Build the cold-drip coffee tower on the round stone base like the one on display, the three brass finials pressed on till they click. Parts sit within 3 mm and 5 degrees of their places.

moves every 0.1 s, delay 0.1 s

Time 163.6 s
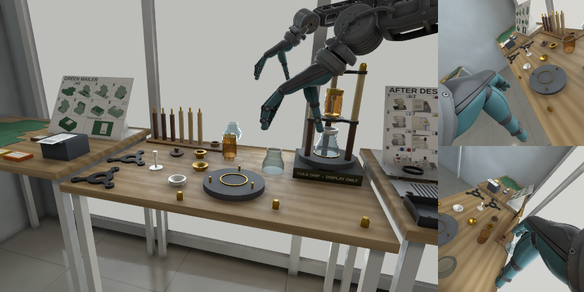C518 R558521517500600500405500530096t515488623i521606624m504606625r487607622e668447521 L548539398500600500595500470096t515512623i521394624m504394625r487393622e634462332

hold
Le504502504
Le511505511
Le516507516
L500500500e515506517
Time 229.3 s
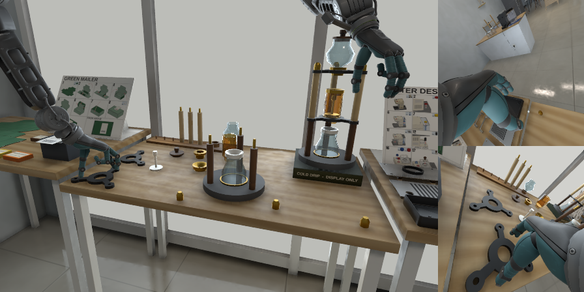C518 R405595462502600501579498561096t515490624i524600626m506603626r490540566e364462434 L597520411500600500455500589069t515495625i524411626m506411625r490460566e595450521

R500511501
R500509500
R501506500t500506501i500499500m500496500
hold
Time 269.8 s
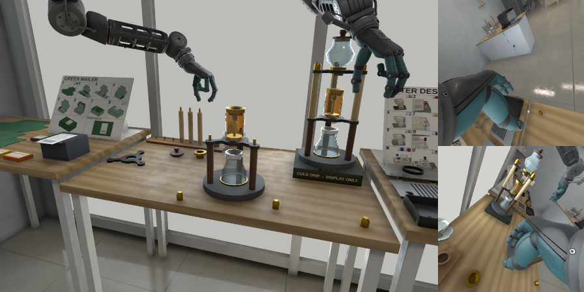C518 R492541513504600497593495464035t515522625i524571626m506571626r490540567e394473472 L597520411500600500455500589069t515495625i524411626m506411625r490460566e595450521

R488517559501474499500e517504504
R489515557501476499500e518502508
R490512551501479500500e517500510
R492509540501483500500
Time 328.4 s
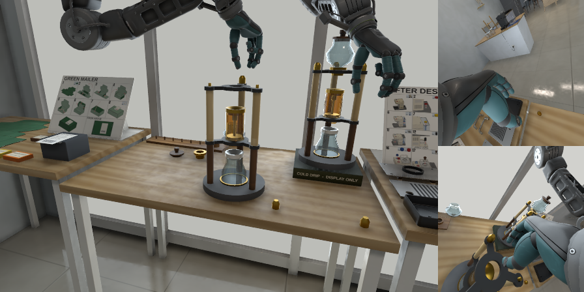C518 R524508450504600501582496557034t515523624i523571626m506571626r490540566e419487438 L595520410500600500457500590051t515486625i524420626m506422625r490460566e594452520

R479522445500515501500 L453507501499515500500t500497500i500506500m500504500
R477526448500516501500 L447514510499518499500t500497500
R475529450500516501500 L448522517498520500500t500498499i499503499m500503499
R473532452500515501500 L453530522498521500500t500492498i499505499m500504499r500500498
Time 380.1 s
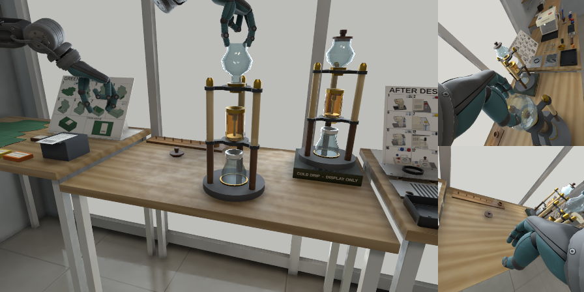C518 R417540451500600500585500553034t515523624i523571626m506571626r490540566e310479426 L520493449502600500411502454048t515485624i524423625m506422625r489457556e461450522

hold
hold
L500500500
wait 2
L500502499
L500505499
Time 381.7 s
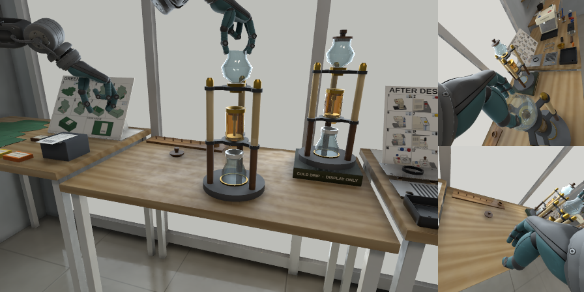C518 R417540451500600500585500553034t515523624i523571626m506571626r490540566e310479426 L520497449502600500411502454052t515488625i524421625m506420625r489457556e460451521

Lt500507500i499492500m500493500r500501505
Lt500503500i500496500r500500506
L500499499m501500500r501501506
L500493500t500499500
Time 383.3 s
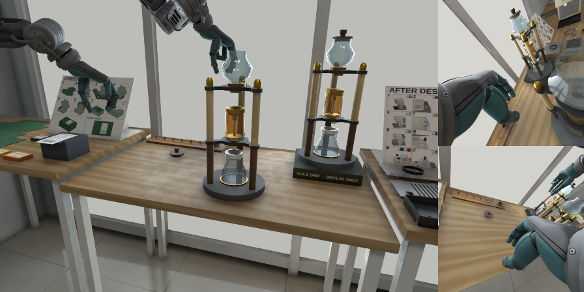C518 R417540451500600500585500553034t515523624i523571626m506571626r490540566e310478426 L510515483503600501416503447034t515478624i524429625m506429625r490460566e455467555

L480554530500496499500e482513521
L476555527501497499500e480512517
L473554525501497500500e479512513
L470553525500496500500e478512512
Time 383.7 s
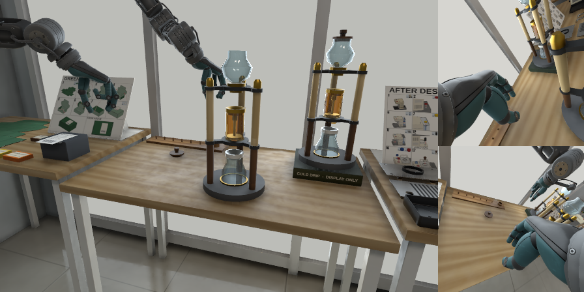C518 R417540451500600500585500553034t515523624i523571626m506571626r490540566e310479426 L501539496504600502419504442034t515478624i524429625m506429625r490460566e448472564

L467551525500496499500e478511510
L464549524500496499500e478510508
L461547523500497500500e478510507
L459545524501497500500
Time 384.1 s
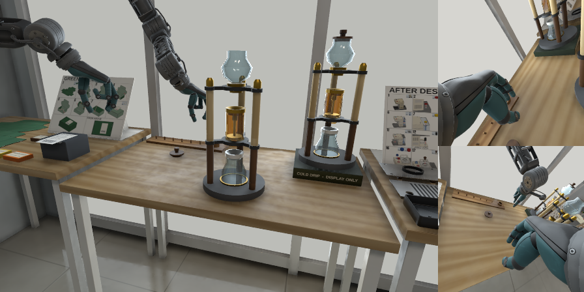C518 R417540451500600500585500553034t515523624i523571626m506571626r490540566e310478426 L487561507504600503422505438034t515478624i524429625m506428625r490460566e438477569

L458543525501497500500
L461538522500497500500
L466532519500497500500
L476525514
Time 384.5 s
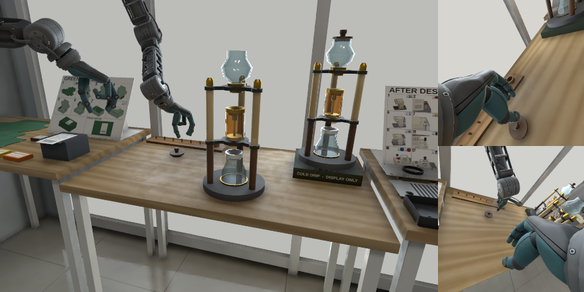C518 R417540451500600500585500553034t515523624i523571626m506571626r490540566e310479426 L470579518504600504425505434034t515478624i524429625m506428625r490460566e428481571

L486518508500499500500
L495509504
hold
L500500500
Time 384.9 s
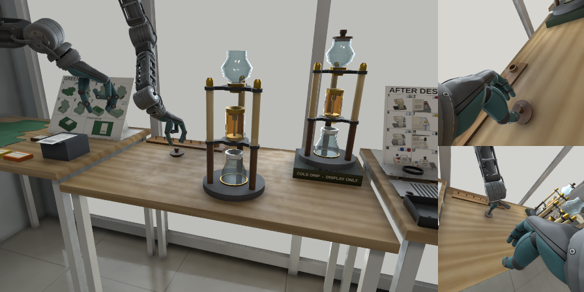C518 R417540451500600500585500553034t515523624i523571626m506571626r490540566e310479426 L463587522504600504426506433034t515478624i524429625m506428625r490460566e424482570

hold
L500501500
L501506500
L501511499
L501513499
L501513500500500499500t500495500i500505500m500505500
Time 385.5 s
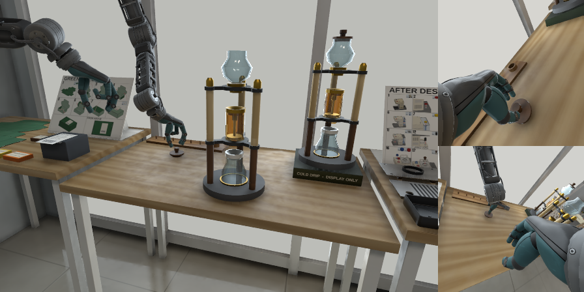C518 R417540451500600500585500553034t515523624i523571626m506571626r490540566e310479426 L463590522504600504426506433034t515478624i524429625m506428625r490460566e423483568

L501510501e502501490
L500507500i500506500m500505500
L501503500t500496500i500506500m500505500
Lt500496500i500506500m500505500
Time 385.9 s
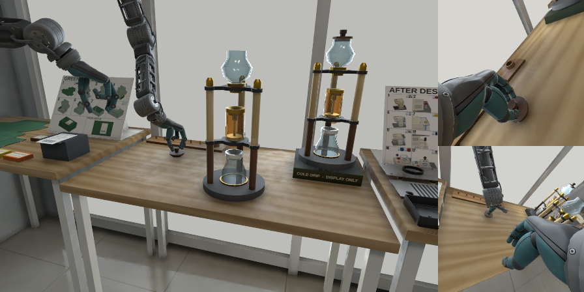C518 R417540451500600500585500553034t515523624i523571626m506571626r490540566e310479426 L464594522505600504426506433025t515474624i524434626m506433625r490460566e424483564

L500500501t500496500i500506500m500505500
Lt500496500i500506500m500505500
Lt500501500i500506500m500500499
Lt500497499i499502499m500502499
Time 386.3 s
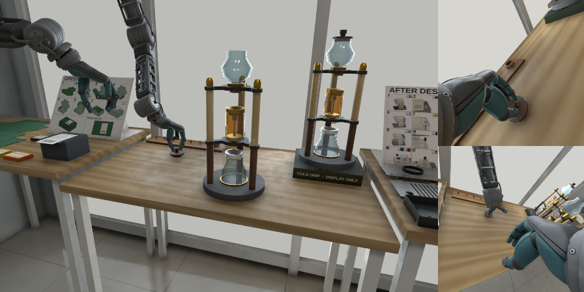C518 R417540451500600500585500553034t515523624i523571626m506571626r490540566e310479426 L464594522505600504426506433016t515471625i524441626m506438626r490460566e424483564

Lt501490497i498503498m500505498r500500498
L500499500t501485496i498504498m500507498r500500497
L500493500t501487497r500500497
L500484499i499505498r500500497
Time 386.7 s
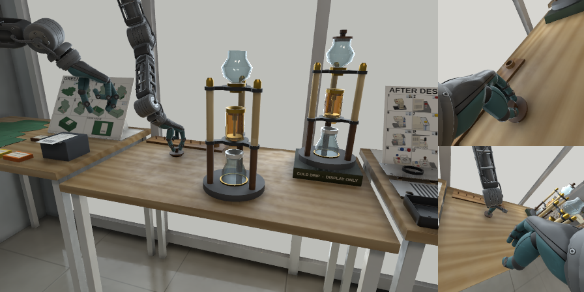C518 R417540451500600500585500553034t515523624i523571626m506571626r490540566e310479426 L463594522505600504426506433014t515470624i523442625m506439625r490460565e423483564

L501473495500502500500r500500497
L504464490500503500500m499507497r500500497
L508456483500504500500t501488496r500500497e512493516
L513451476500505500500t501486496i499506498m499508497r500499497e516493510
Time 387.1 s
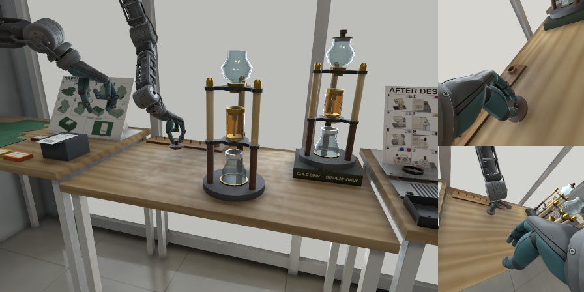C518 R417540451500600500585500553034t515523624i523571626m506571626r490540566e310479426 L464584520505600504425506435014t515469624i523442625m506439626r490460561e425482571

L519449472500506500500t501484495i499507498m500509496r500499497e517493504
L521450472501506501500t501484495e518493500
L524450474501506500500r500499498e520492497
L526450476500506500500
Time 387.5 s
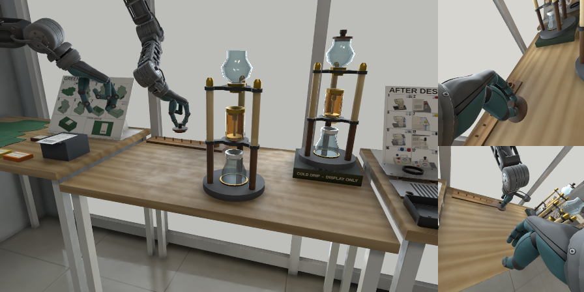C518 R417540451500600500585500553034t515523624i523571626m506571626r490540566e310478426 L471562509505600504420506441013t515469624i524443625m506439625r490459557e432479574

L528450478500506500500
L528450478500506500500
L529450478500507500500t500489497i499504499m500507498r500499499e523489492
L529451479500507500500e524488491
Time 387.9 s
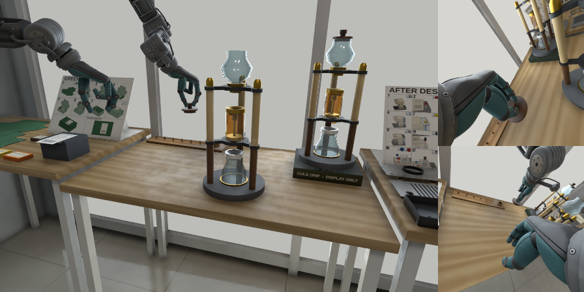C518 R417540451500600500585500553034t515523624i523571626m506571626r490540566e310478426 L483540499505600503415506448013t515469624i524443625m506439625r490458556e441475572

L530450480500506500500e523487489
L529450479500506500500m499507497e522487486
L528451477500506500500e522486484
L528452476500506500500
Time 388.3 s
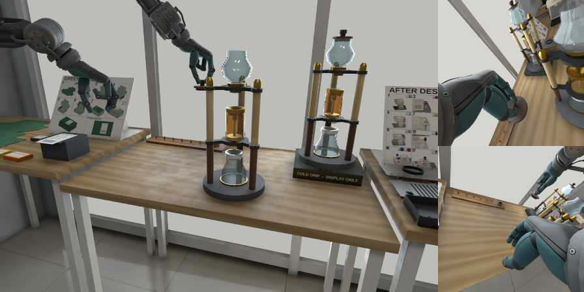C518 R417540451500600500585500553034t515523624i523571626m506571626r490540566e310478426 L495519490505600503410506457014t515469624i524443626m506438626r490457555e451469567

L528452474500506500500
L527453471500507500500
L526455467500507500500
L525458464500506499500
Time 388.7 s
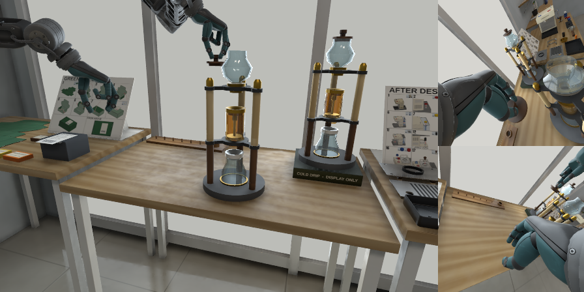C518 R417540451500600500585500553034t515523624i523571626m506571626r490540566e310479426 L507498478505600502406506466014t515469624i524443626m506439626r490457555e459463557

L523463458500506499500e515477460
L521470454500505500500e512475457
L517485456500505500500t500488497i499505498m500508497
L512501462499504499500t500486496m500508496
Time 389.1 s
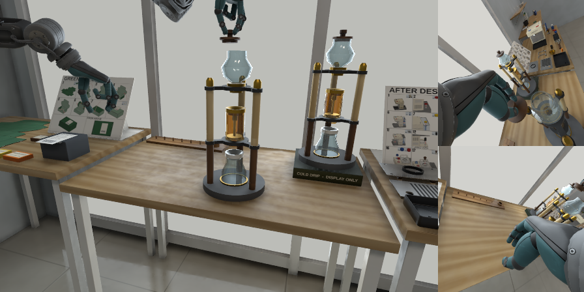C518 R417540451500600500585500553034t515523624i523571626m506571626r490540566e310478426 L517482461506600502404506474014t515469624i524443626m506439626r490457555e465454539

L506512476499503499500t500484495i499506498m500509496
L502515488i499506498
L500511497500501500500
L500505500
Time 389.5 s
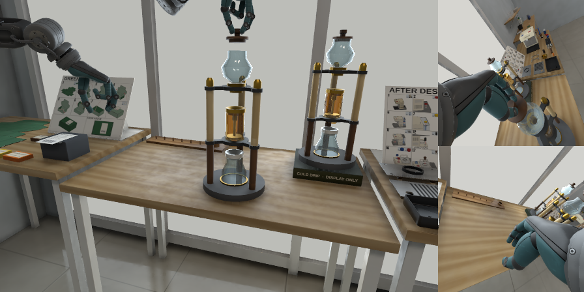C518 R417540451500600500585500553034t515523624i523571626m506571626r490540566e310479426 L520485449506600502403506478013t515469624i524443625m506439626r490457555e464451529

hold
hold
L500504499501500500500
L501509498502500500500
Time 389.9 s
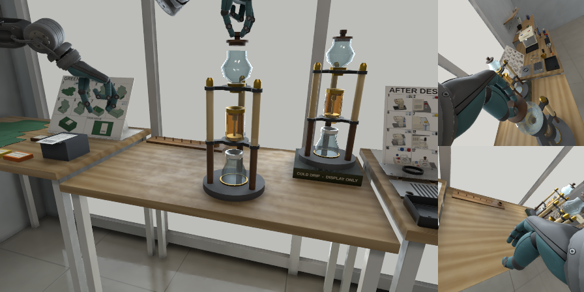C518 R417540451500600500585500553034t515523624i523571626m506571626r490540566e310479426 L520486449506600502402506479013t515469624i524443625m506439626r490457555e464451529

L501508498
L501505500
L500504500
L500505500
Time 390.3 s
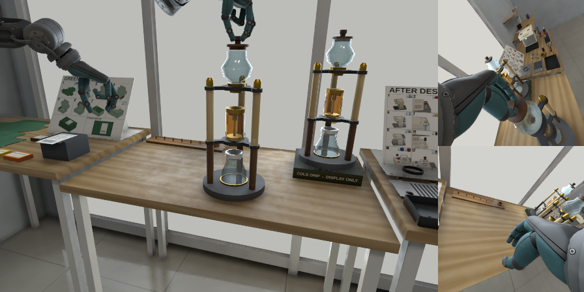C518 R417540451500600500585500553034t515523624i523571626m506571626r490540566e310479426 L520489449506600503402506479013t515469624i524443625m506439626r490457555e463451528

L499504500
L500503500
L500503500
L500503500
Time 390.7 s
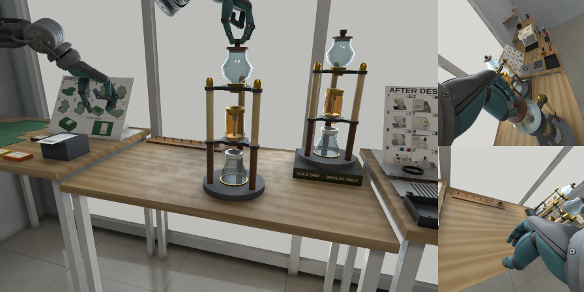C518 R417540451500600500585500553034t515523624i523571626m506571626r490540566e310479426 L520491449506600503402506479013t515469624i524443625m506439626r490457555e463452528

hold
L500501500
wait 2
Lt501492498i499503499m500505498
Lt501500500i500500501m500501500
Lt500502500i500498500m500498500
Lt500504500i500496500m500496500
Lt500509499i501486499m500490499r500501503
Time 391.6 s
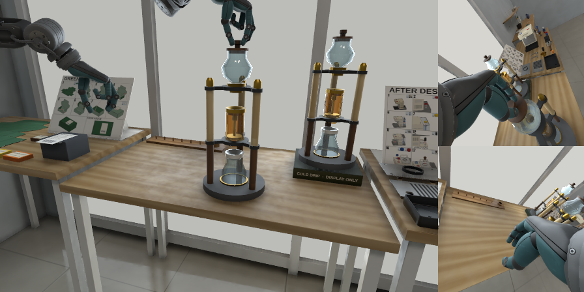C518 R417540451500600500585500553034t515523624i523571626m506571626r490540566e310479426 L520492449506600503402506479016t515471624i524442626m506438626r490457555e462452528

Lt500508500i500487500r500502506
Lt500503500i500491500m500495500r500502508
Lr500502506
L500496500r500501504
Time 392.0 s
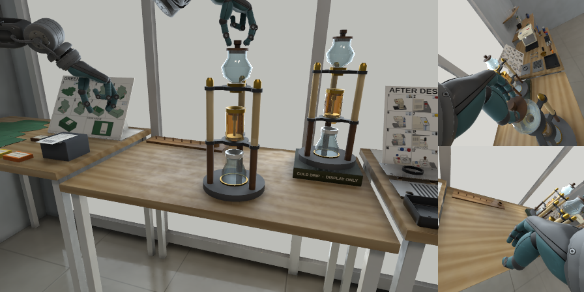C518 R417540451500600500585500553034t515523624i523571626m506571626r490540566e310479426 L520492449506600503402506479035t515479624i524429625m506428625r490459561e462452528

L500489500r500500503
L500482497
L499478493500500501500
L496472483499500502500
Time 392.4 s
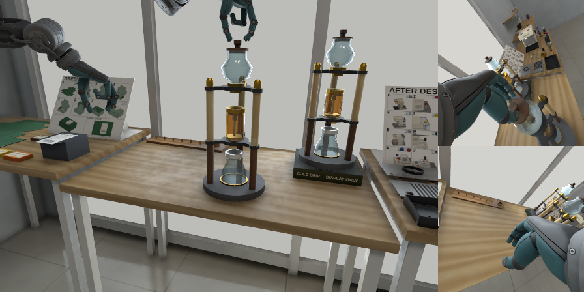C518 R417540451500600500585500553034t515523624i523571626m506571626r490540566e310479426 L520488448506600503402507479034t515477624i524429625m506429625r490460566e463451528

L493467471498500502500
L491464463498500502500e498473466
L489464463499500503500
L490469470499500502500
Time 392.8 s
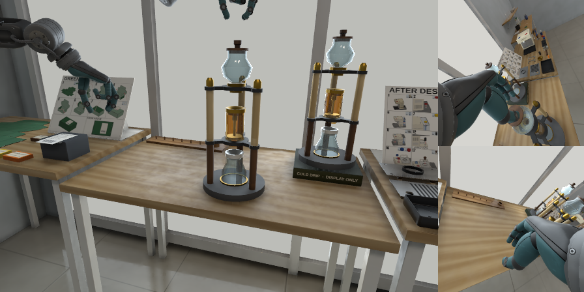C518 R417540451500600500585500553034t515523624i523571626m506571626r490540566e310479426 L517475437503600501402503479034t515477624i524429625m506429625r490460566e463443517

L491478479499500501500
L494488488499500501500e499487490
L498495495
hold
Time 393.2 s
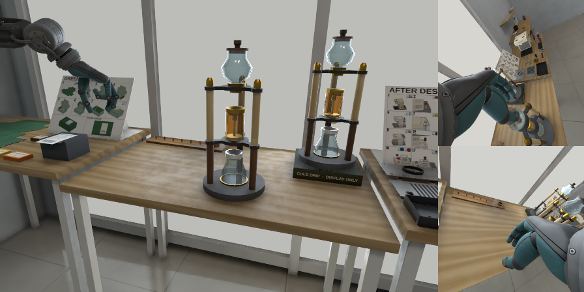C518 R417540451500600500585500553034t515523624i523571626m506571626r490540566e310479426 L513465427500600500402500479034t515477624i524429625m506429625r490460566e461434508

hold
hold
hold
hold
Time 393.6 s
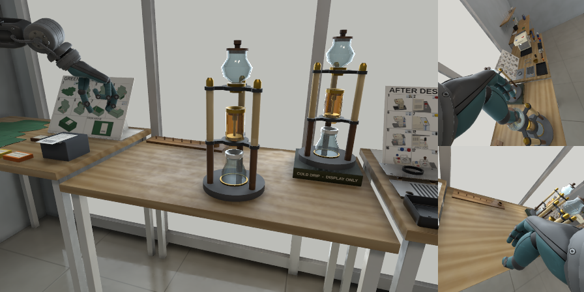C518 R417540451500600500585500553034t515523624i523571626m506571626r490540566e310479426 L513464427500600500402500479034t515477624i524429625m506429625r490460566e461434508

hold
hold
hold
hold
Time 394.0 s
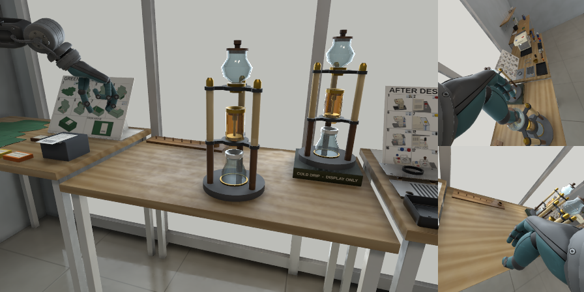C518 R417540451500600500585500553034t515523624i523571626m506571626r490540566e310479426 L513464427500600500402500479034t515477624i524429625m506429625r490460566e461434508

hold
hold
hold
hold
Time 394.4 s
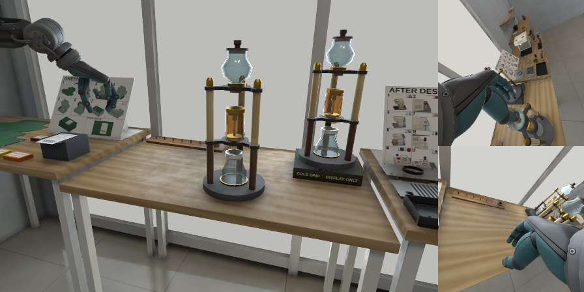C518 R417540451500600500585500553034t515523624i523571626m506571626r490540566e310479426 L513464427500600500402500479034t515477624i524429625m506429625r490460566e461434508

done
